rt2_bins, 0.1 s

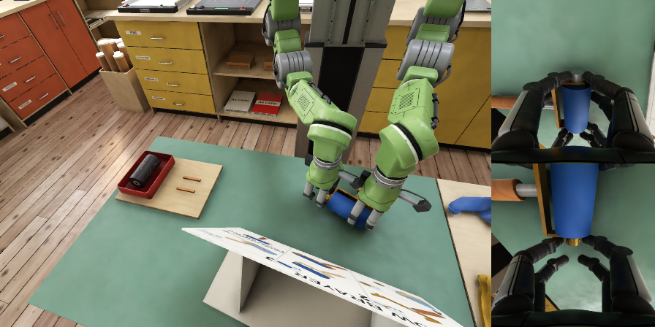R 454 -46 30, -11 7 -99, 88 -46 -13, 27, tips 18 -22 147, 18 22 147, -18 15 145, -18 -15 145. L 511 65 34, 0 0 -100, 84 -54 0, 15, tips 19 21 146, 18 -9 146, -18 -39 146, -18 36 146. Base. Camera 884 -123 603, -65 -20 -73, -21 97 -8

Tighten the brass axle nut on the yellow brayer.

0 128 128 129 108 93 130 200 128 128 128 128 128 128 128 128 128 128 128 128 128 128 128 128 128 128 254 128 128 128 128 128 128 128 128 128 128 128 128 128 128 128
